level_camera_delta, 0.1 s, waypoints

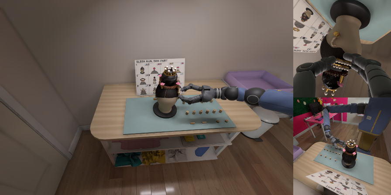R 221 465 564, -93 24 28, -24 21 -95, 31, tips 0 -29 176, 15 12 173, -15 36 178. Base. Camera 660, 0 66 75, 100 1 0

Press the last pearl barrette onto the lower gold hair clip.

R493503502500500500486t500519494i500500500m500473493 B500500500
